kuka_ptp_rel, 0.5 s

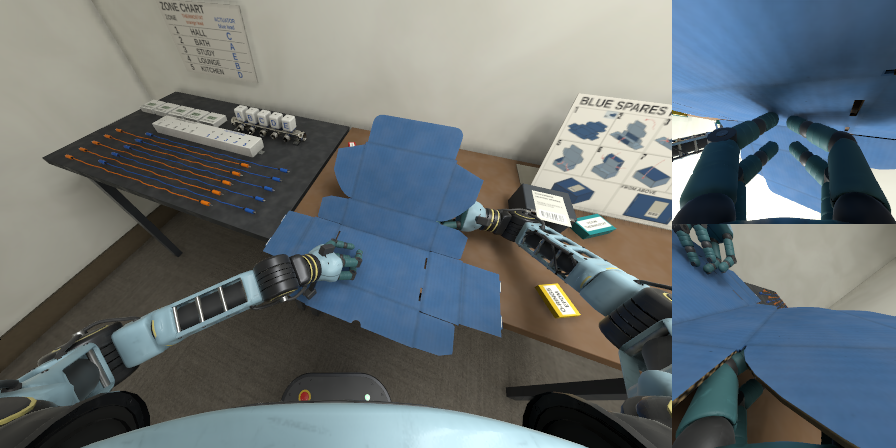R joints 41 55 -59 60 -11 71 106, 545 -256 888, 31 95 -2, 61 -18 77, 12, tips 19 -14 131, 19 14 131, -19 14 131, -19 -14 131. L joints 23 37 -60 126 -161 46 122, 415 -39 849, 52 -67 -54, 72 68 -14, 7, tips 15 10 129, 19 -13 131, -19 -14 131, -19 14 131. Torso joints 651. Base. Head 0 52. Camera 126 -1 1345, 62 0 -78, 0 -100 0

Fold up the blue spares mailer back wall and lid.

R: PTP_REL {A1 -2.15, A2 5.82, A3 2.96, A4 10.43, A5 -3.67, A6 -0.78, A7 -15.00}
R: GRIP(10.6)
R: SET_thumb({thumb_x -1.0, thumb_y 0.2, thumb_z 0.2})
L: PTP_REL {A1 0.03, A2 -0.03, A3 0.00, A4 -0.05, A5 0.04, A6 0.00, A7 -0.02}
L: GRIP(19.5)
L: SET_thumb({thumb_x 2.3, thumb_y 3.4, thumb_z 1.2})
